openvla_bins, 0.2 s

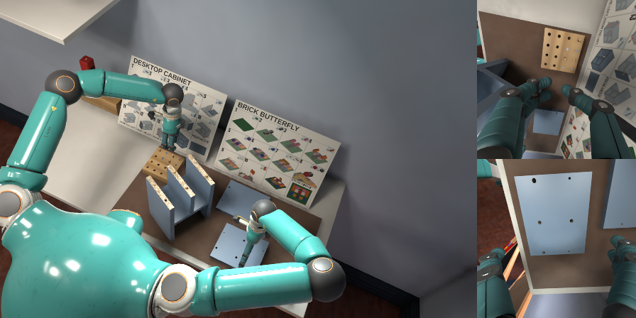R 42 287 1272, -13 58 81, 40 -71 58, 126, tips 0 -87 138, 12 86 139, -12 86 139. L -233 -57 1337, -13 59 80, 29 -75 60, 13, tips 0 16 145, 12 -15 147, -12 -14 147. Base. Camera 1284, 13 -58 -80

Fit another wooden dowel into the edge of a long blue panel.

128 128 128 128 128 128 255 128 128 128 128 128 128 128 128 128 119 140 164 127 135 138 27 128 128 128 128 128 128 128 128 128 128 128 128
